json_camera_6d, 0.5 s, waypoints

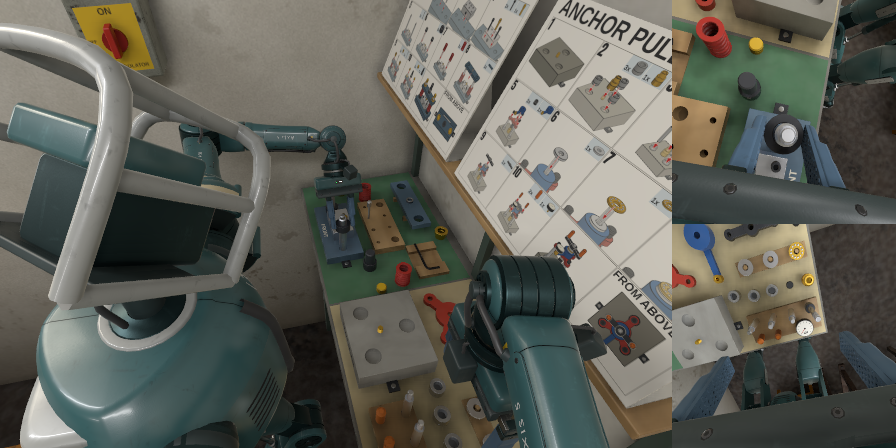R 167 209 473, 3 72 69, 16 68 -72, 110. L 17 -4 968, 13 96 24, -98 16 -14, 37. Base. Camera 1605, -3 -72 -69
{"right": {"position": [0.167, 0.209, 0.473], "rotation": [0.987, -0.133, 0.093, 0.159, 0.678, -0.718], "gripper": 0.110}, "left": {"position": [0.017, -0.004, 0.968], "rotation": [0.171, 0.218, -0.961, -0.977, 0.163, -0.136], "gripper": 0.037}, "base": [0.000, 0.000, 0.000]}

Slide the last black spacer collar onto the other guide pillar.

{"right": {"position": [0.167, 0.209, 0.473], "rotation": [0.987, -0.133, 0.093, 0.159, 0.678, -0.718], "gripper": 0.110}, "left": {"position": [0.018, 0.040, 1.010], "rotation": [0.170, 0.220, -0.961, -0.977, 0.165, -0.135], "gripper": 0.025}, "base": [0.000, 0.000, 0.000]}
